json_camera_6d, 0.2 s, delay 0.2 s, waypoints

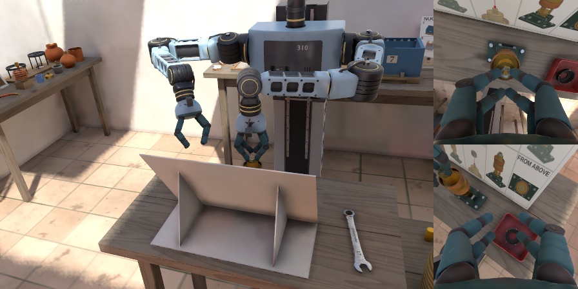R -68 -9 1128, 22 97 -8, -96 20 -19, 39, tips 19 -28 131, 19 28 131, -19 27 131, -19 -27 131. L 106 25 1064, 9 86 50, -98 -1 19, 13, tips 19 14 131, 19 -15 130, -19 -7 128, -19 6 128. Base. Camera 1503, -9 -86 -50
{"right": {"position": [-0.068, -0.009, 1.128], "rotation": [0.168, -0.118, -0.979, -0.961, 0.204, -0.189], "gripper": 0.039, "thumb": [0.019, -0.028, 0.131], "index": [0.019, 0.028, 0.131], "middle": [-0.019, 0.027, 0.131], "ring": [-0.019, -0.027, 0.131]}, "left": {"position": [0.106, 0.025, 1.064], "rotation": [-0.168, 0.506, -0.846, -0.982, -0.010, 0.189], "gripper": 0.013, "thumb": [0.019, 0.014, 0.131], "index": [0.019, -0.015, 0.130], "middle": [-0.019, -0.007, 0.128], "ring": [-0.019, 0.006, 0.128]}, "base": [0.000, 0.000, 0.000]}

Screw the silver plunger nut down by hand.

{"right": {"position": [-0.068, -0.009, 1.128], "rotation": [0.164, -0.115, -0.980, -0.962, 0.202, -0.185], "gripper": 0.040, "thumb": [0.019, -0.028, 0.131], "index": [0.019, 0.028, 0.131], "middle": [-0.019, 0.027, 0.131], "ring": [-0.019, -0.027, 0.131]}, "left": {"position": [0.122, 0.031, 1.052], "rotation": [-0.958, 0.212, -0.194, -0.273, -0.458, 0.846], "gripper": 0.001, "thumb": [0.018, 0.010, 0.129], "index": [0.019, -0.009, 0.128], "middle": [-0.019, -0.009, 0.129], "ring": [-0.019, 0.008, 0.129]}, "base": [0.000, 0.001, 0.000]}
